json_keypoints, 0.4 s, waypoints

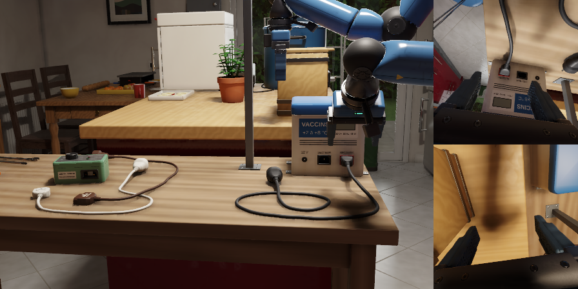R 555 -346 226, 0 0 -100, 0 100 0, 94. L 406 3 117, -3 -64 -77, 100 -5 0, 80. Camera 572 1018 332, 12 -97 -22, -99 -12 -3
{"right": {"points": [554.8, -346.1, 345.6, 554.7, -403.1, 225.6, 554.7, -289.1, 225.6]}, "left": {"points": [409.8, 79.3, 208.8, 456.1, 0.2, 116.6, 356.1, 5.2, 116.5]}}

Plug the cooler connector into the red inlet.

{"done": true}
